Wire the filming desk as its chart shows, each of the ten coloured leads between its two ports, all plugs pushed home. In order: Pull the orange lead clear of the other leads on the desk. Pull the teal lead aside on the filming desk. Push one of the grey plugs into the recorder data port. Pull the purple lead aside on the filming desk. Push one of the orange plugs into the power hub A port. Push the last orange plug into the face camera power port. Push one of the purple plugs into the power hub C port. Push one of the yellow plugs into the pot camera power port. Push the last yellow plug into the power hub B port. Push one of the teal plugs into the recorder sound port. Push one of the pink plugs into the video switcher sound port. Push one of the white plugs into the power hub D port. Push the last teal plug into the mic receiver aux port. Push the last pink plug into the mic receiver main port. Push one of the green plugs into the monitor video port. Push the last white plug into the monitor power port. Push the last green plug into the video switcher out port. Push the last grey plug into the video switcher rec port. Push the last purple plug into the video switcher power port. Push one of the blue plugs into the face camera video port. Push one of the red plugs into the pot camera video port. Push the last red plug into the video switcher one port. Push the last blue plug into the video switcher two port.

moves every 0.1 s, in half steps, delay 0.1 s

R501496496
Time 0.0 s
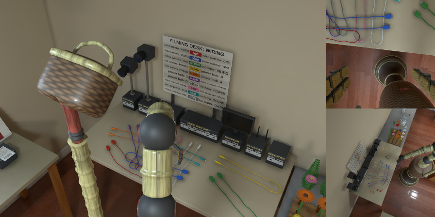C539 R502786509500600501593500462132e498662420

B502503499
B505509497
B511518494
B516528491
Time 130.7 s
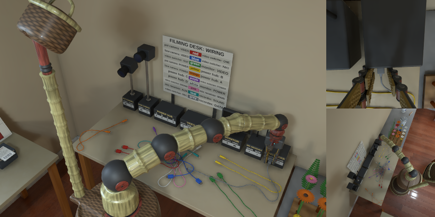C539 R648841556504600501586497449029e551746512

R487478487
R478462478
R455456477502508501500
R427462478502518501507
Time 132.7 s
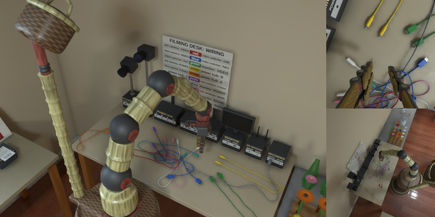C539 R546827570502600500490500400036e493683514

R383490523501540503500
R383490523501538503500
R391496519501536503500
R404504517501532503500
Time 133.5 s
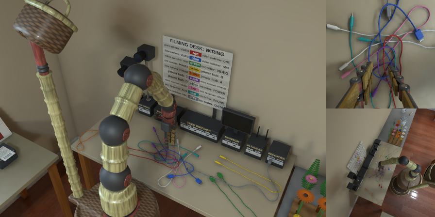C539 R508830578502600500448501414036e478681518

hold
hold
hold
hold
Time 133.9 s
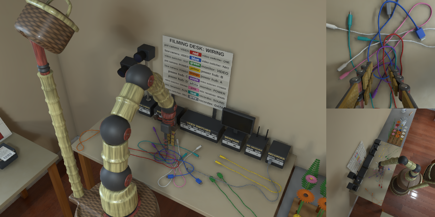C539 R508831578501600500448501414036e478681518

hold
R505498497
hold
hold
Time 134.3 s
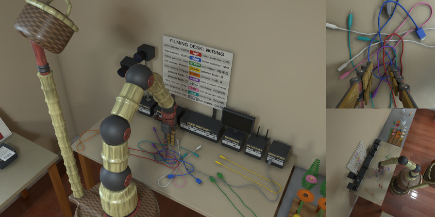C539 R508831578501600500448501414036e478681518

hold
R501514503502500501479
R503534505
R504544508500500500500
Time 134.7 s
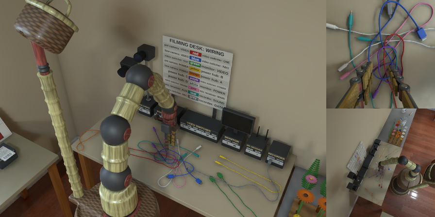C539 R508833579500600501448501414036e479683521

R504544508
R503538503
R501530498
R501522498
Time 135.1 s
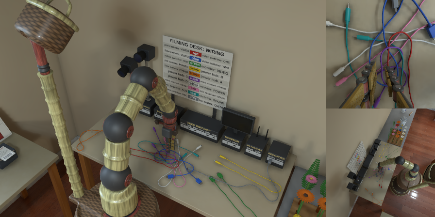C539 R509843581500600500448500414015e482689526

R499520497
R501518498
R501516498
R501510496
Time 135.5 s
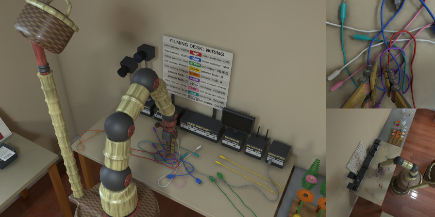C539 R509848581501600501448501414015e483692529

hold
hold
R501496498500500500485
hold
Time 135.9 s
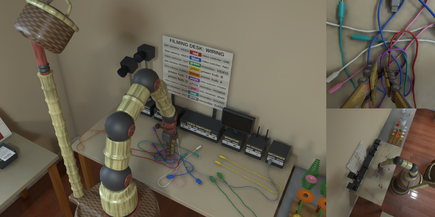C539 R509849581501600501448501414015e483692529

hold
R499498496
hold
hold
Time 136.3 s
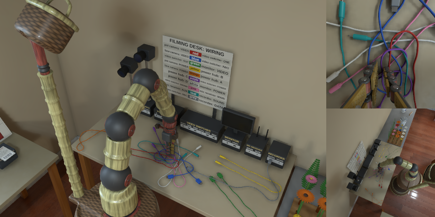C539 R509849581501600500448501414010e483692529

R501496498
hold
hold
hold
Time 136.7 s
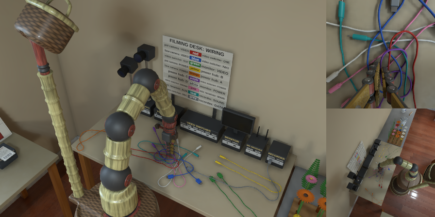C539 R509849581501600501448501414003e483692529

hold
hold
R499496496
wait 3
R496478492
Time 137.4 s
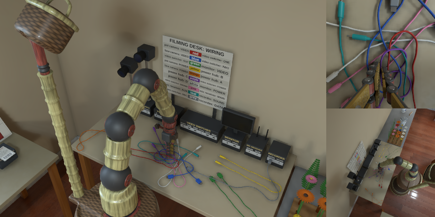C539 R509849580501600501448501414003e483692529

R492458487
R488444485
R487444483
R485446480
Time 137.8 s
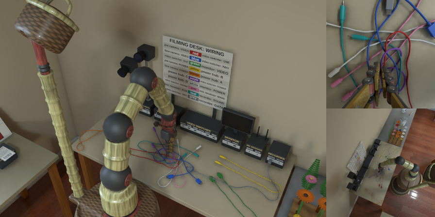C539 R507840578501600501448501414003e479685522

R479450474
R473460466
R468472458
R463484452
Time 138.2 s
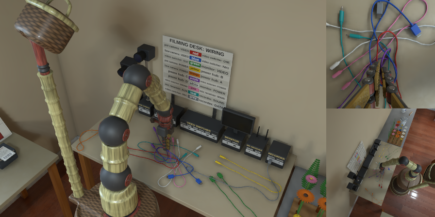C539 R502831572501600501448501414003e474678513

R461494451
R461500451
R463504454
R466514457
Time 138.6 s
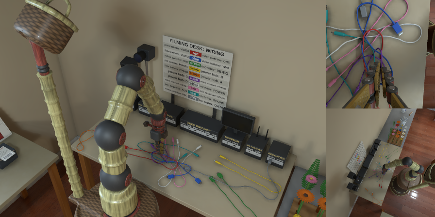C539 R493831562501600501448501414003e469675507

R471522461
R477530469
R481534475
R482536477
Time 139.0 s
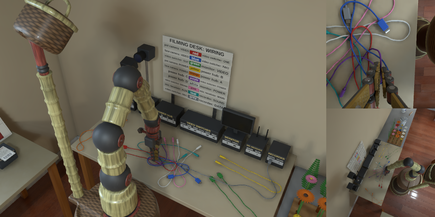C539 R487836556501600501448501414003e468676508

R483536480
R485538480
R487536481
R487532483
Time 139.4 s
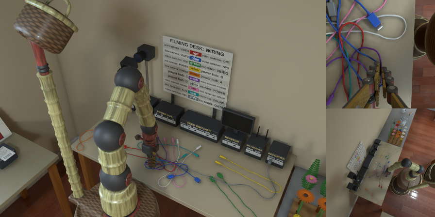C539 R483845552501600500448500414003e469680512

R488526485
R495514490
hold
hold
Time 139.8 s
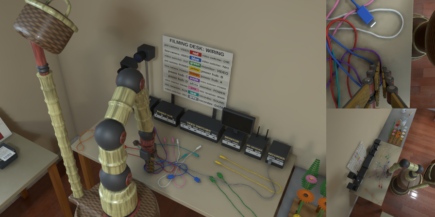C539 R481851549501600501448501414003e469684516

hold
hold
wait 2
R501498498500500500521
hold
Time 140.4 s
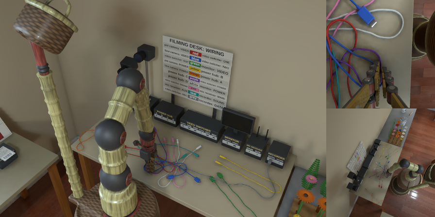C539 R481851549501600500448501414003e469684516

hold
hold
hold
hold
hold
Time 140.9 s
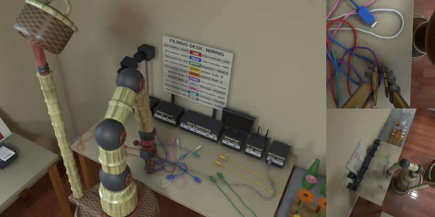C539 R481851549501600500448501414016e469684516

R501498498
R501490498
R499470497
R498444499
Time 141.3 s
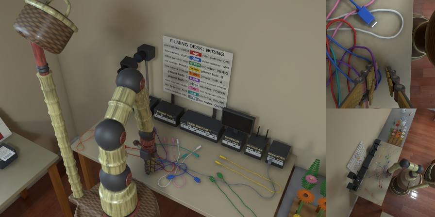C539 R481849549501600500448501414024e468682514

R492424504
R479422518500498500500
R454444550500494500500
R432468579499490502500
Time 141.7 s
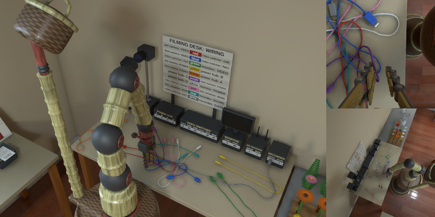C539 R477834553501600501449502414024e462674505

R422484590497488501500
R419488591499490502500
R418486589501490503500
R419484587501490503500
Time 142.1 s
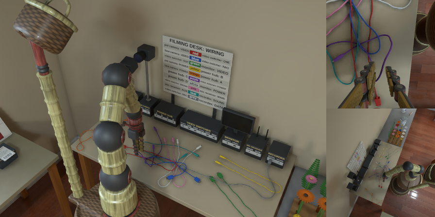C539 R461831573501600500456501410024e454676515

R419486587501490503500
R418488589501490503500
R419488591501488503500
R419486591501488503500
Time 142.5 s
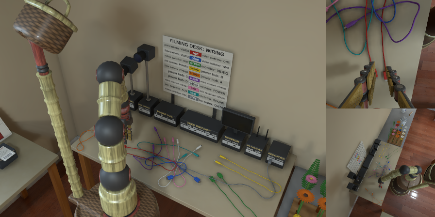C539 R443828593501600500464501407024e446681525

R418486589501490503500
R419488587501490503500
R421488588501490503500
R422488588502490501500
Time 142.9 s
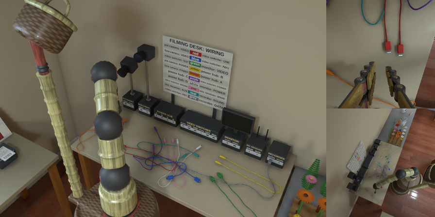C539 R428826611501600500470500404024e440686534

R427496581502490501500
R438508566501492503500
R462522540503494503500
R484526516
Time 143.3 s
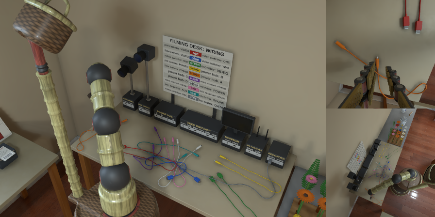C539 R411827630500600499478500403024e431698547

R498514499
hold
hold
R501498498
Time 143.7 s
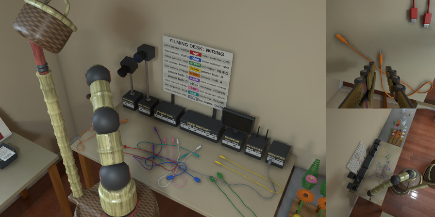C539 R410830631500600501479501402024e431699547

hold
hold
R501496498
hold
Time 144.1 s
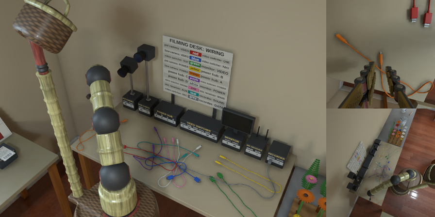C539 R410830632500600501478501402024e431700547

hold
R512514496499500497491
R524534491
R531552489499502497500
R533556490501502496500
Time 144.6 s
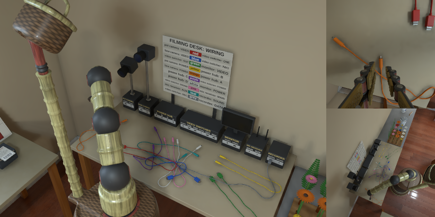C539 R414837631501600500478500402024e432703550

R521558492
R508552494501500498500
R501538496
R499524497
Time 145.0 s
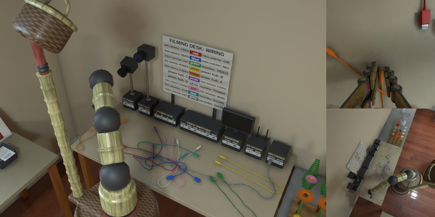C539 R417848630503600499477500403015e432708553

R492510497
R484500499
R478494503
R478496503
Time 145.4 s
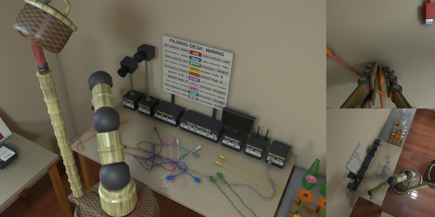C539 R413851631503600500478500403015e430711554

R480496502
R483496501
hold
hold
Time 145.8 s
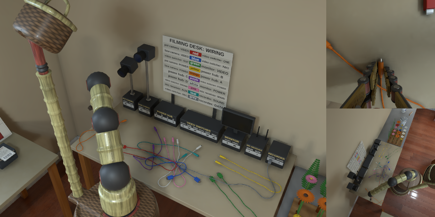C539 R410851632503600500478500403015e428712555

hold
hold
hold
R499496496
hold
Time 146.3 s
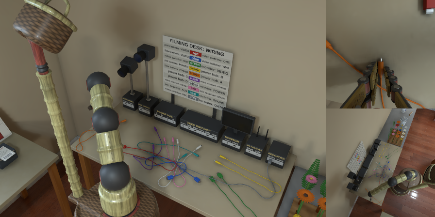C539 R410851632503600500478500403015e428712555

hold
hold
R501494498500504500500
R501494498500508500485
hold
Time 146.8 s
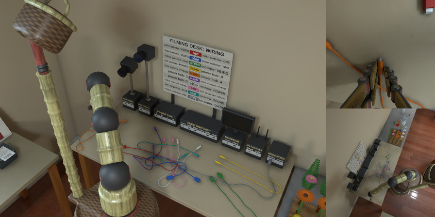C539 R410850632503600500476500403015e428712555

R501496496502502501500
hold
R501496496500502500500
hold
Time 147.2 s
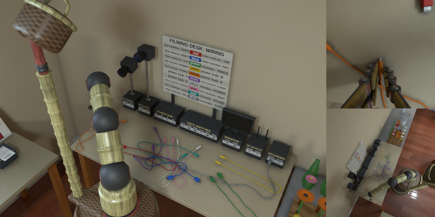C539 R410850631503600500474501404011e428712554

R501498498500500500500
hold
R501496498
hold
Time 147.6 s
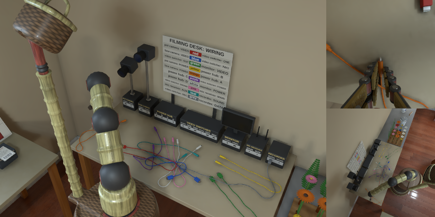C539 R410851632503600500473501404011e428712555

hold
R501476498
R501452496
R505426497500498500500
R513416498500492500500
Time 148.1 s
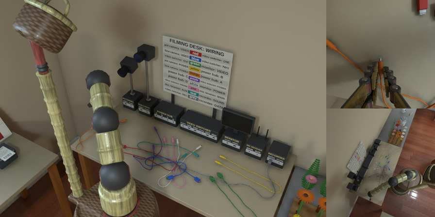C539 R410842631503600500474501403011e429706551

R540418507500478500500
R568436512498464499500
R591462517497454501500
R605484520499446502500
